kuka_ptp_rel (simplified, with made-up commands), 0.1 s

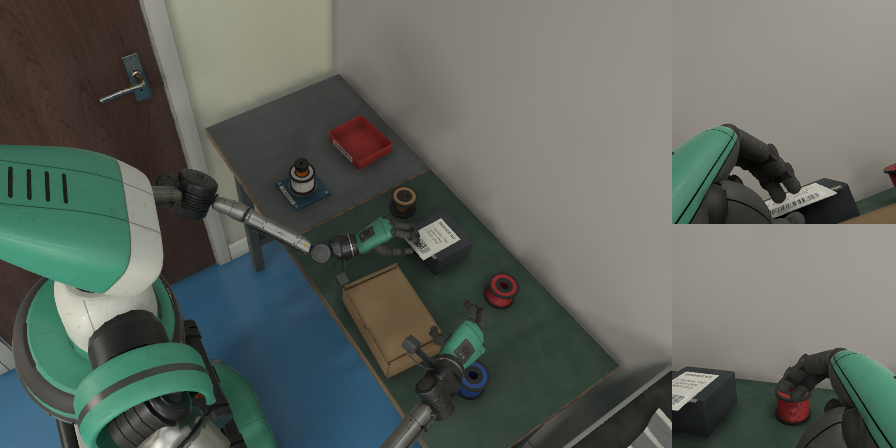R joints 42 55 -42 87 106 -21 -5, 632 -217 137, 29 69 -66, 92 -1 40, 69, tips 15 5 124, 24 89 125, 6 89 125, -10 40 66, -22 39 60. L joints 53 22 -76 71 -68 -40 139, 682 8 82, 79 -37 -48, -54 -6 -84, 14, tips 15 -32 124, 24 -61 125, 6 -61 125, -10 -40 66, -21 -39 60. Torso joints 258. Base. Camera 154 -591 1235, 28 52 -81, 89 -46 1

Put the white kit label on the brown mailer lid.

R: GRIP(68.6)
L: GRIP(7.4)
L: SET_index({index_x 0.0, index_y 1.7, index_z 0.0})
L: SET_middle({middle_x 0.0, middle_y 1.5, middle_z 0.0})
